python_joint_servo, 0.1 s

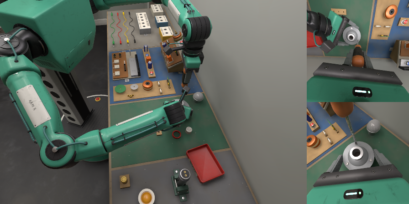R joints 67 36 -71 82 105 -63 -53, 674 -86 852, 2 70 -71, 100 -3 0, 98. L joints 103 5 -98 64 105 -90 -101, 676 -42 1006, 0 0 -100, -35 94 0, 29. Torso joints 562. Base. Camera 709 -579 1497, -19 59 -78, 95 32 0
right.servo_j([1.168, 0.622, -1.236, 1.430, 1.834, -1.094, -0.933])
right.gripper.move(0.098)
left.servo_j([1.803, 0.083, -1.702, 1.116, 1.824, -1.575, -1.763])
left.gripper.move(0.029)
torso.move(0.562)
base.move(0.000, 0.000, 0.000)

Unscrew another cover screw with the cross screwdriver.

right.servo_j([1.168, 0.621, -1.235, 1.428, 1.835, -1.093, -0.932])
right.gripper.move(0.088)
left.servo_j([1.823, 0.077, -1.742, 1.114, 1.854, -1.551, -1.237])
left.gripper.move(0.000)
